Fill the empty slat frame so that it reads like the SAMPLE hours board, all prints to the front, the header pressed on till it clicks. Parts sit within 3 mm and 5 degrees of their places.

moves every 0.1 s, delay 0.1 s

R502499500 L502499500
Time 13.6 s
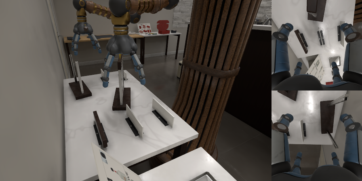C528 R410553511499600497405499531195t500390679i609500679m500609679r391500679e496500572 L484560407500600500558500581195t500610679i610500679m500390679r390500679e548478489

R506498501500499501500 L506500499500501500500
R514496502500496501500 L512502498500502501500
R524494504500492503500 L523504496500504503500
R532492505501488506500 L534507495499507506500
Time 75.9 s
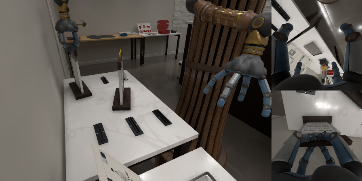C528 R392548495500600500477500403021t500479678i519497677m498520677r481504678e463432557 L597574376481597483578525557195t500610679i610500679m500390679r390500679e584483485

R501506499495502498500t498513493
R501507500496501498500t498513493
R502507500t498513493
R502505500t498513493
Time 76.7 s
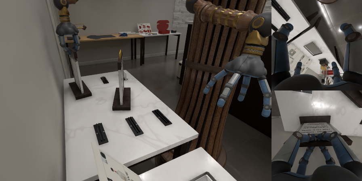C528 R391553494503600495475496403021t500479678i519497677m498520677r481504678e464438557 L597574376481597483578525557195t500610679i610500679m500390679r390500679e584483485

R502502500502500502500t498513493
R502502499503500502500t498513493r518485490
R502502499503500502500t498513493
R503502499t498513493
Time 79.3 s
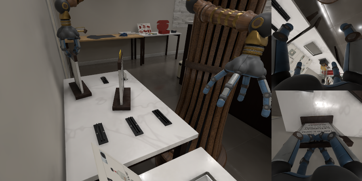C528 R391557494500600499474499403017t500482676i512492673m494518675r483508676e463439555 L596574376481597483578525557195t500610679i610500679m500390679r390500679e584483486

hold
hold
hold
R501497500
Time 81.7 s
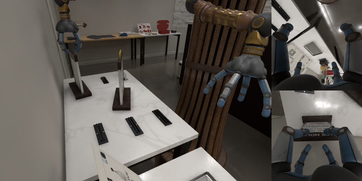C528 R393545495498600499475499403085t500447679i551500679m500552679r449500679e465429562 L597574376481597483578525557195t500610679i610500679m500390679r390500679e584483486

R536492522500499511500e524485540
R543501526500499514500e532490546
R545507526500499515500e534498543
R543510524501499513500e533505537
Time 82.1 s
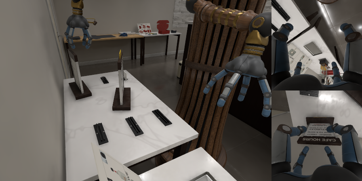C528 R405542503483598500477496403100t500440679i559500679m500559679r441500679e474424576 L597574376481597483578525557195t500610679i610500679m500390679r390500679e584483485

R536507519501499509500e527507527
R529505515501499505500e520506518
R520503511e513503511
R513501507501500501500e508501507
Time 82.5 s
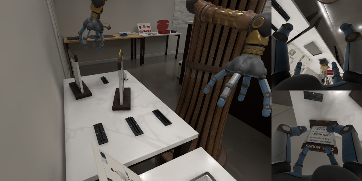C528 R421546513468595500480493402100t500440679i560500679m500560679r440500679e488426591 L597574376481597483578525557195t500610679i610500679m500390679r390500679e584483485

R507499504e503499503
hold
hold
hold
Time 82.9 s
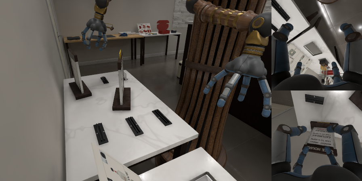C528 R423546514467594501480494402100t500440679i560500679m500560679r440500679e489425592 L597574376481597483578525557195t500610679i610500679m500390679r390500679e584483485

R502499500
hold
hold
hold
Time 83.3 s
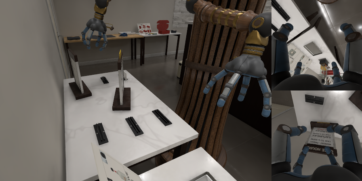C528 R423546514467594501479494402100t500440679i560500679m500560679r440500679e489425592 L597574376481597483578525557195t500610679i610500679m500390679r390500679e584483485

hold
hold
hold
hold
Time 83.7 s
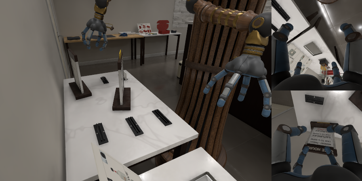C528 R423546514467594501479494402100t500440679i560500679m500560679r440500679e489425592 L597574376481597483578525557195t500610679i610500679m500390679r390500679e584483485

done
